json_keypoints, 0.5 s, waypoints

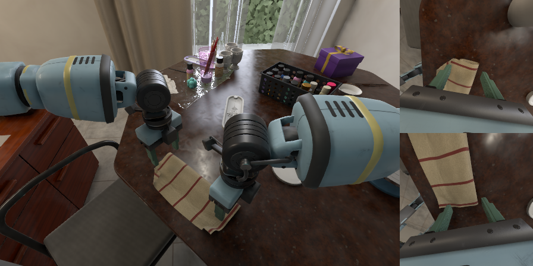R 416 -12 50, 0 0 -100, 88 -47 0, 68. L 525 186 49, -1 0 -100, 87 -48 0, 68. Base. Head 12 45. Camera 214 17 471, 69 15 -71, 21 -98 0
{"right": {"points": [415.5, -11.9, 169.9, 377.1, 9.0, 49.8, 454.8, -32.8, 50.1]}, "left": {"points": [526.1, 186.2, 168.8, 564.1, 164.2, 48.7, 486.7, 207.1, 49.0]}, "base": [0.0, 0.0, 0.000], "head": [0.209, 0.784]}

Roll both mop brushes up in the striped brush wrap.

{"right": {"points": [415.0, -16.9, 134.1, 376.9, 3.4, 13.7, 454.2, -39.2, 14.5]}, "left": {"points": [531.4, 184.0, 133.5, 569.3, 163.3, 13.1, 491.6, 205.6, 13.9]}, "base": [0.1, 0.0, 0.000], "head": [0.207, 0.784]}
